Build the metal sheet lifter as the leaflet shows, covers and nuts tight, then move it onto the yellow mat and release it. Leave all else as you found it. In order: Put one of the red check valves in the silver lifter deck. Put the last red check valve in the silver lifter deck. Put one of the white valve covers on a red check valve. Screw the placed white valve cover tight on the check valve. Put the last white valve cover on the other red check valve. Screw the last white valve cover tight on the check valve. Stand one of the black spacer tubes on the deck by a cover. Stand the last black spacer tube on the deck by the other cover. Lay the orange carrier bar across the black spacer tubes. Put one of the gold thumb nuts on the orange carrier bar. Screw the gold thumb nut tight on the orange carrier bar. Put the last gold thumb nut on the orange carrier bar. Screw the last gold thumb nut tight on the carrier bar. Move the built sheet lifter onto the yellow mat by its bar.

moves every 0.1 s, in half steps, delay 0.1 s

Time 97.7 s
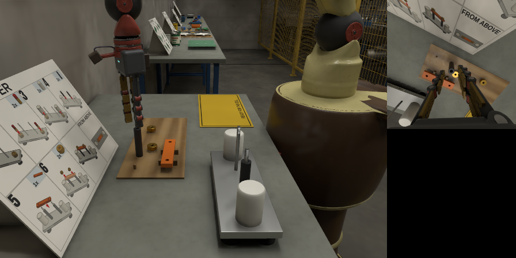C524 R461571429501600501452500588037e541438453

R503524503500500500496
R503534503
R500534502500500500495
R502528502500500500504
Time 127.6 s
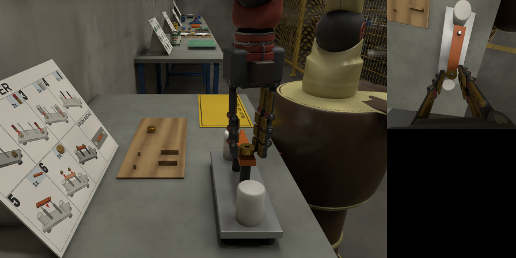C524 R524562371501600499595500533037e576426434

R503496503498380500500
R503496503500380498500
R500496502500380498500
R500498502498390500483
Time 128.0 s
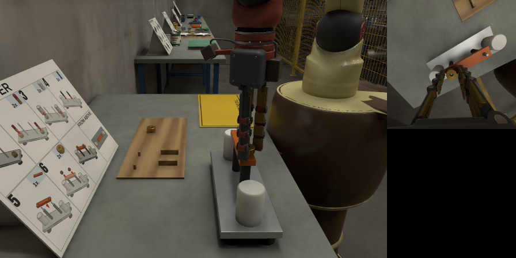C524 R525561371501600500536499593037e576427434

R500496502498430500500
hold
R501496504500496500500
hold
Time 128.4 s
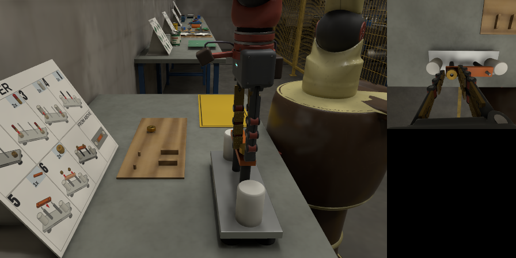C524 R524561371501600500495500600037e575427434

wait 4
R502496502500500500490
hold
hold
hold
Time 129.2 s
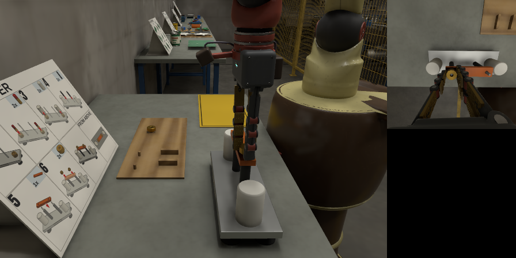C524 R524561371501600500494500600028e575427434

hold
hold
hold
R502496502500548500500
R502496502500596500500
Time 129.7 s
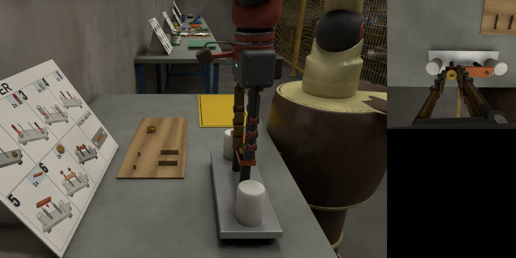C524 R524561371501600500494500600028e575427434

R502496502500618502500
R502496502502622502500
R502498502502622500500
R502498502500620500500
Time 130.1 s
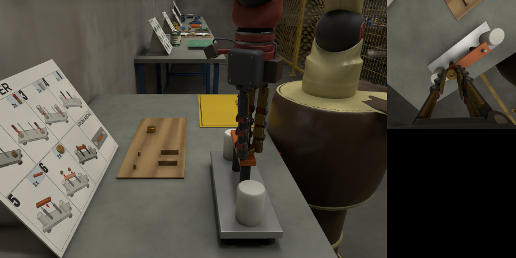C524 R524561371500600500565500576028e576427434

R502496502500620500500
R502496500500622500500
R502496500500622500500
R500496500500620500500
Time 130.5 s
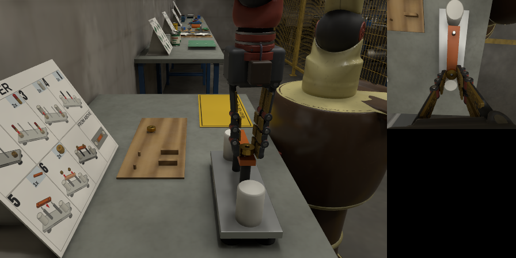C524 R525561371500600500600500499028e576426434

R500498500500620502500
R500498500500622502500
R500498500500622502500
R500496500500620502500
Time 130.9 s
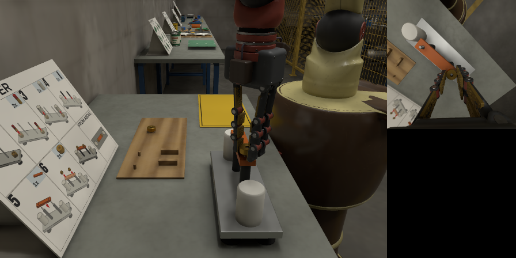C524 R525562371500600500563500423028e576426434

R500496500500620502500
R500496500500622502500
R500496500500622502500
R498496502500620502500
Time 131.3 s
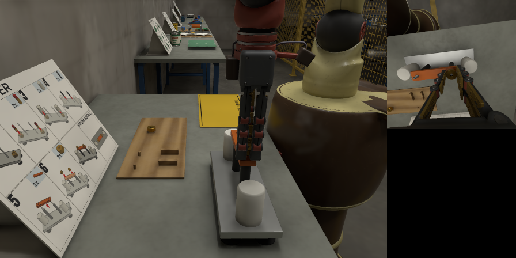C524 R525562371500600500482500402028e576427434

R498496502502620502500
R498496502502622502500
R498498502502622502500
R498496502500620502500
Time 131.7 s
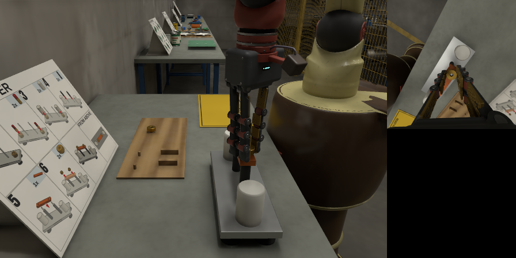C524 R525562371500600501413500451028e576427434

R500496502500620502500
R500496502500614502515
R500496502500574502509
hold
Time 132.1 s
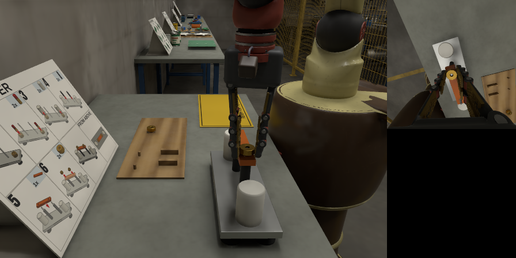C524 R525562371501600501406500534028e575427434

hold
hold
hold
R501498504500492500500
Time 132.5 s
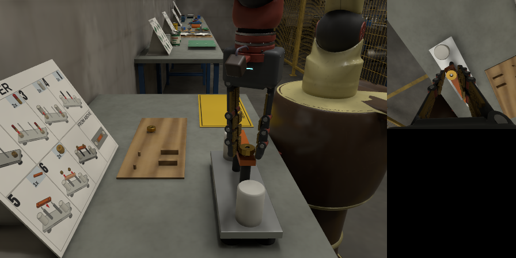C524 R524562370500600501411500545037e575427434

R501498504500452500500
R501496504500408500500
R503496503500386498500
R503496503500382498500
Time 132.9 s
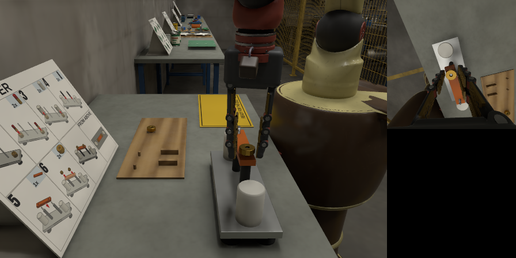C524 R524562371500600501401500513037e576427434

R500498502498380498500
R500496502498380500500
R501496504498380500500
R503496503500380500500
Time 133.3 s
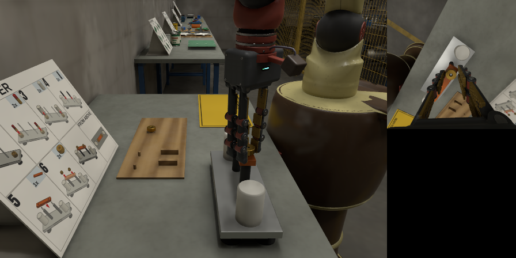C524 R524562370499600501426500432037e576427434

R503498503500380498500
R500498502500382498500
R500498502498382498500
R501496504498380500500
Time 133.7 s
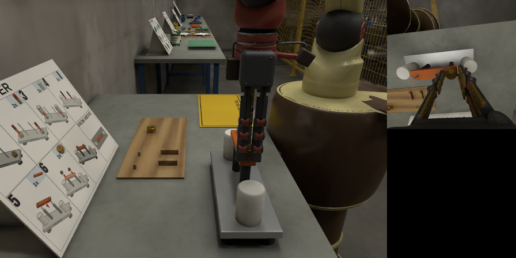C524 R524562370499600500505500400037e576427434

R503496503500380500500
R503496503500382500500
R500498502500382498500
R500496502498380498500
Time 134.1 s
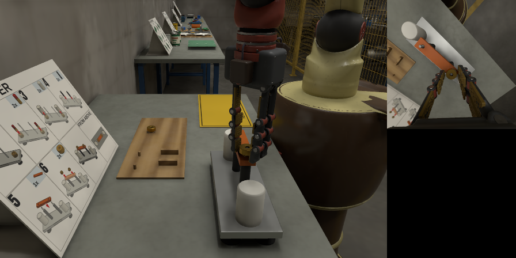C524 R525562371499600499579500439037e576426434

R500496502498380498500
R501496504498380500500
R503498503498380500500
R503496503498382500500
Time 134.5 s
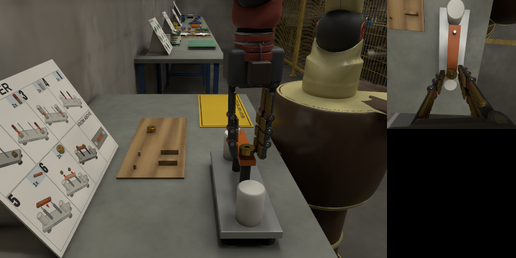C524 R524562371501600499598500522037e576427435

R500496502500382500500
R500496502500380500500e491500488
R500498502498380500500
R500496502498388498483
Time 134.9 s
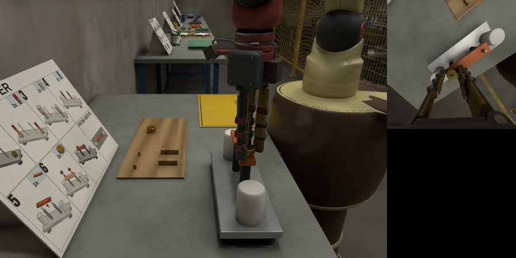C524 R525562371501600500546499589037e575427434

R503496503500430500500
R500494502500474500500
hold
hold
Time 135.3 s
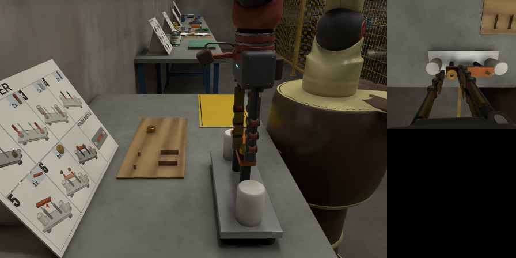C524 R524562370501600501494499600036e575426433

hold
hold
hold
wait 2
R502498502498548500500
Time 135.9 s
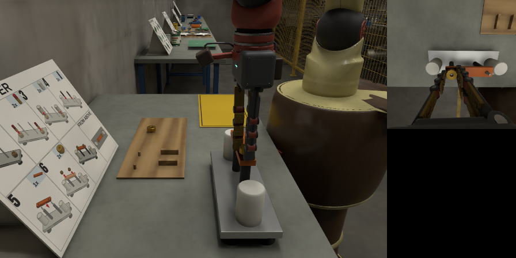C524 R524562371501600501494499600028e575426433

R502498502500596502500
R502498502500618502500
R502498502500620502500
R502498502500620500500
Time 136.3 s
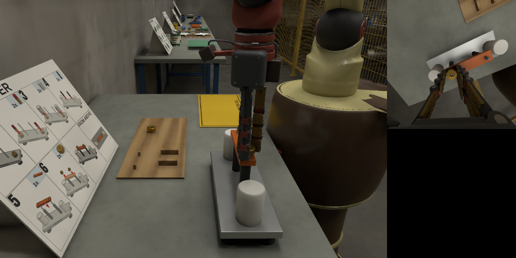C524 R524562371501600500547500588028e575426434

R502498502500620500500
R502498502500622500500
R502498502500622500500
R500498500500620500500
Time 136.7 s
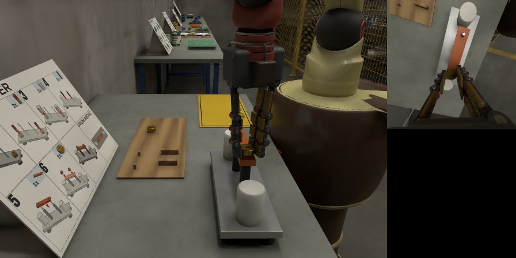C524 R524562371500600499598500520028e575426434

R500498500500620502500
R500498500500620502500
R500498500500620502500
R500498500500620500500
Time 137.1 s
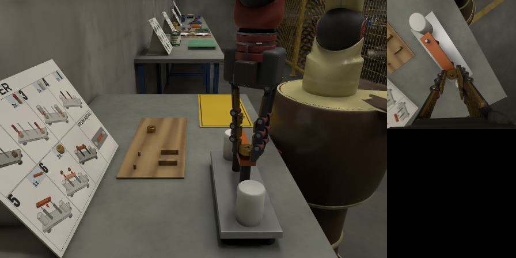C524 R525562371499600500579500438028e576426434

R500498500500620502500
R500498500500622502500
R500496500500622502500
R500496502500620502500
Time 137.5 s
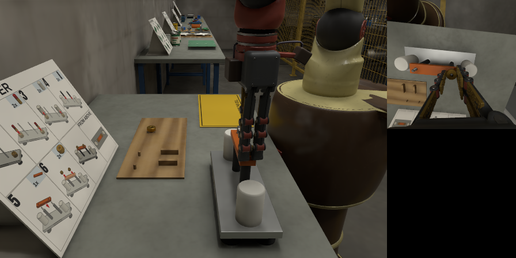C524 R525562371499600500503500400028e575426434

R500496502500620502500
R500496502500620502500
R500496502500620502500
R500496502502620502500
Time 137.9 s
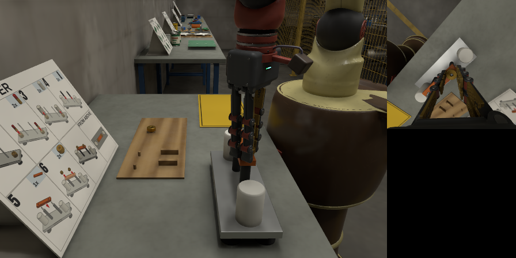C524 R525562371500600501425500433028e575426434

R500496502502620502500
R500496502500620502500
R500496502500612502514
R500496502500572502509
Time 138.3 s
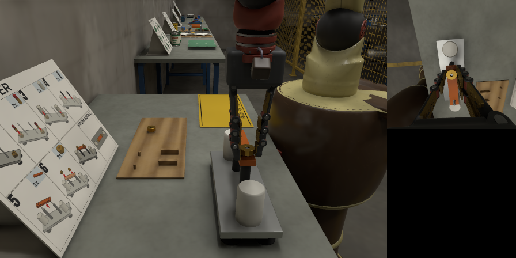C524 R525562371500600501401500514028e575426433

R500496502500528500500
hold
hold
hold
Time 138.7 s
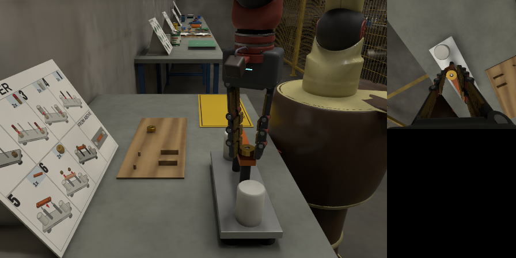C524 R524562370501600501411500545034e575427433

R503498503500492502500
R501498504498452500500
R501496504498410500500
R501496504498388500500
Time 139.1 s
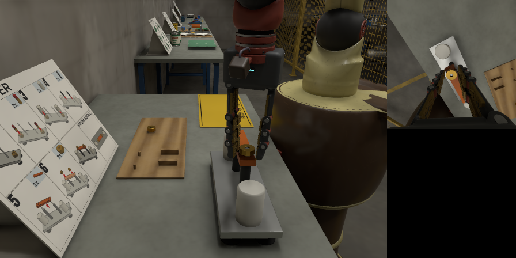C524 R525562370500600501405500532037e575426433

R502496502500382500500
R502496502500382498500
R500496502500382498500
R501498504498384500500
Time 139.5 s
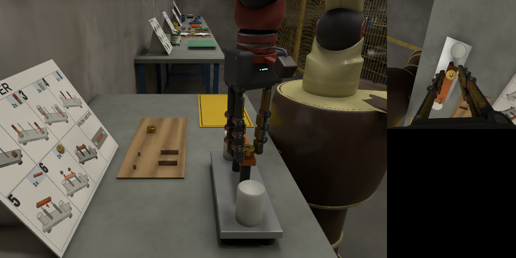C524 R525562370499600501413500451037e575426433

R501498504498384500500
R503496503500382498500
R501496504500382498500
R500496502500384500500
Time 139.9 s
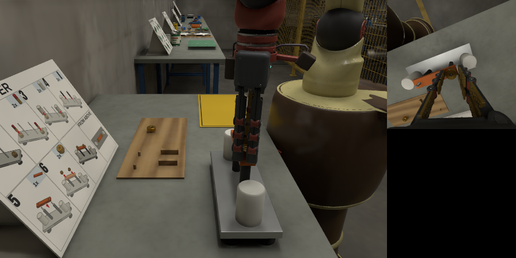C524 R525562371499600500480500402037e576426434

R501496504498384500500
R503496503498382498500
R503498503500382498500
R500498502500384500500
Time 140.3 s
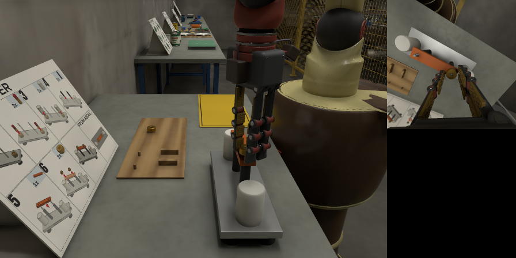C524 R525562371499600499561500421037e576426434

R500498502498384500500
R500496502498382500500
R501496504498382500500
R501496504500382500500
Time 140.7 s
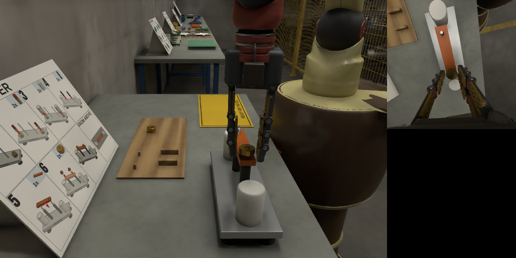C524 R524562370500600499600500494037e575426434

R503496503500384498500
R502496502500384498500
R500496502498390500483
R500496502498430500500
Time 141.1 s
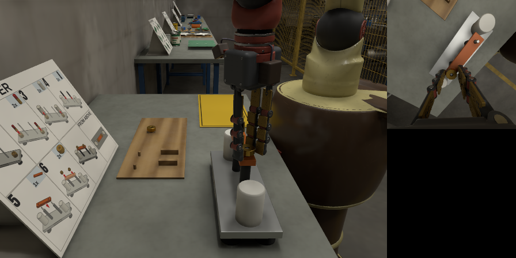C524 R525562371501600500570499571037e575426434

R501496504498474500500
hold
R502496502500500500500
R502496502
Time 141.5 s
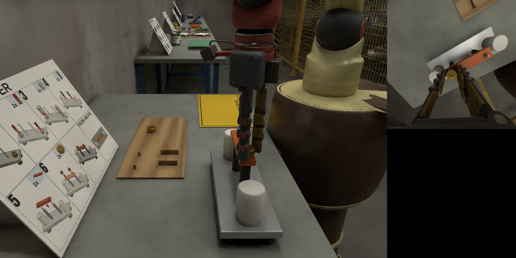C524 R524562371501600499545500589029e575426434

hold
hold
R502496502500500500490
hold
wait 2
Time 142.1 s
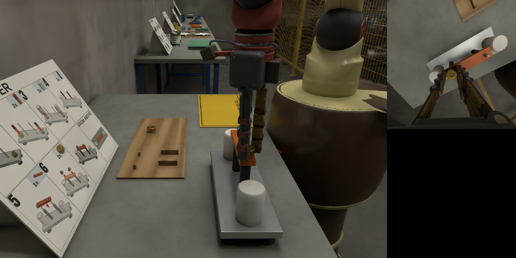C524 R524562371501600500545500589028e575426434

hold
hold
R502496502500548500500
R502496502500596500500
R502496502500618500500
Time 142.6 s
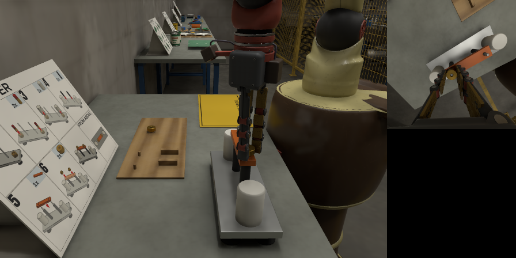C524 R524562371501600500555500583028e575426434

R502496502500618500500
R502496502502618500500
R502496500502618500500
R502496500500620502500
